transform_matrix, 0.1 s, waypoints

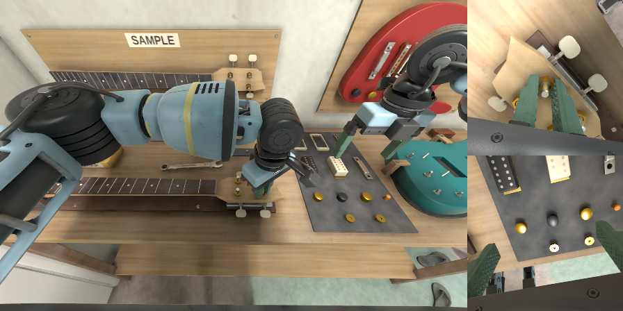R 479 -309 1016, 0 0 -100, -1 -100 0, 110. L 428 -73 926, 1 0 -100, -58 81 0, 16. Base. Camera 199 1 1298, 69 0 -72, 1 -100 0
right matrix: 1.000 -0.006 -0.001 0.479 -0.006 -1.000 -0.001 -0.309 -0.001 0.001 -1.000 1.016; gripper: 0.110
left matrix: -0.813 -0.583 0.007 0.428 -0.583 0.813 -0.001 -0.073 -0.005 -0.005 -1.000 0.926; gripper: 0.016
base: 0.000 0.000 0.000

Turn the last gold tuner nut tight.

right matrix: 1.000 -0.002 -0.009 0.479 -0.002 -1.000 -0.004 -0.308 -0.009 0.004 -1.000 1.015; gripper: 0.109
left matrix: -0.997 0.077 0.010 0.428 0.077 0.997 0.006 -0.073 -0.009 0.007 -1.000 0.924; gripper: 0.000
base: 0.000 0.000 0.001
